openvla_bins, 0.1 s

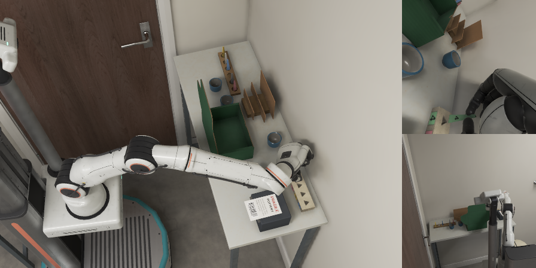R 362 129 1645, 55 41 73, 8 -89 44, 0, tips 24 52 155, 27 77 157, 9 62 94, -14 59 84, -30 58 76. Base. Camera 1541, -4 -55 -84

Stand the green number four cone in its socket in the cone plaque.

128 131 131 129 130 129 0 128 128 128 128 128 128 128 128 128 128 128 128 128 128 128 128 128 128
